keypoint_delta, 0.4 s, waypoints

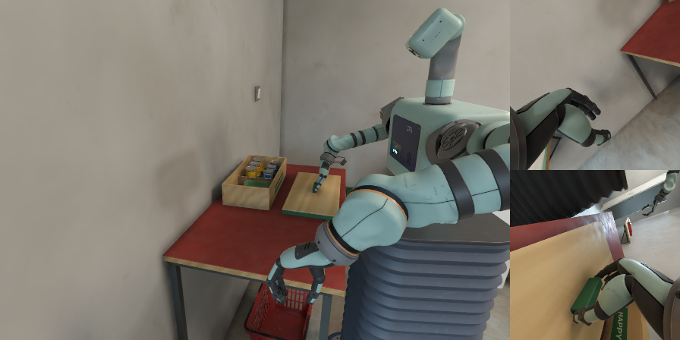R 276 520 1210, -37 92 11, -27 0 -96, 43, tips 12 2 105, 12 78 106, 6 37 58. L 67 354 377, 0 100 0, 96 0 -28, 30, tips 13 -18 105, 18 -60 105, 3 -60 105. Base. Camera 564, 0 34 94, 100 0 0

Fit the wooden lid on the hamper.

R500488500495500486503500514t503542492i503462494m500500497 L500500500504499500496499502t500500500i500500500m500500500 B500500500
